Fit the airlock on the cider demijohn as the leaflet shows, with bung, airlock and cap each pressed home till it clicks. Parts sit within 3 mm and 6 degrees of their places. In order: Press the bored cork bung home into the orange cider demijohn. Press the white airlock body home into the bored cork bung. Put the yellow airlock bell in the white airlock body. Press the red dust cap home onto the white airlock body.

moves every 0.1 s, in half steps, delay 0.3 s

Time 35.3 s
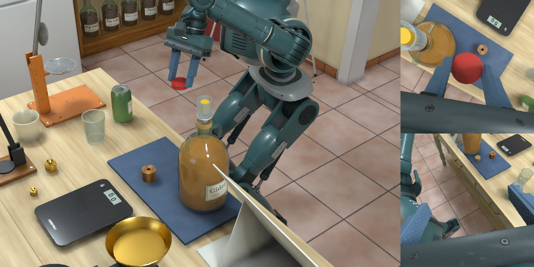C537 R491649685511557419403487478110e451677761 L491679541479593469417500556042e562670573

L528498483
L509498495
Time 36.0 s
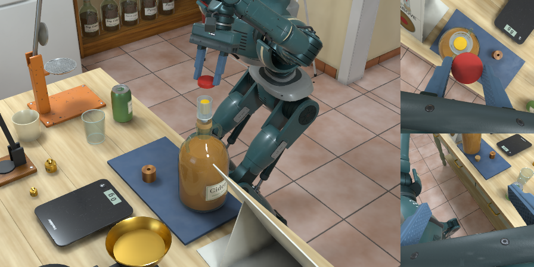C537 R491649685511557419403487478110e451677761 L506673533480592467414500551042e570670572

L496512468
L498514482
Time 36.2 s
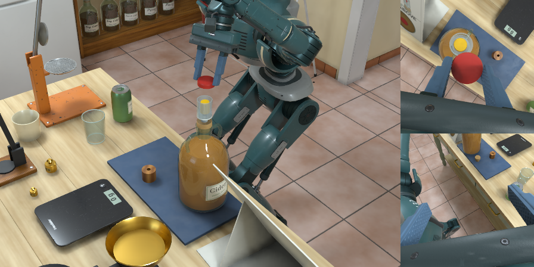C537 R491649685511557419403487478110e451677761 L506673532480592467414500551042e569670572

L499516494
L500518500
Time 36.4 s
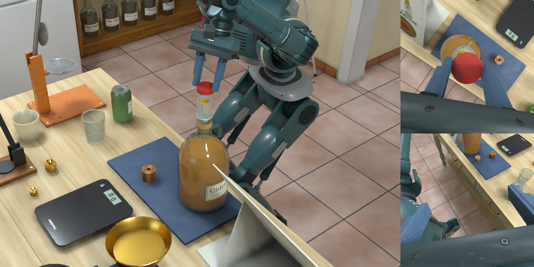C537 R491649685511557419403487478110e451677761 L505675526480593468414499551042e567670573

L500518502
L500520500
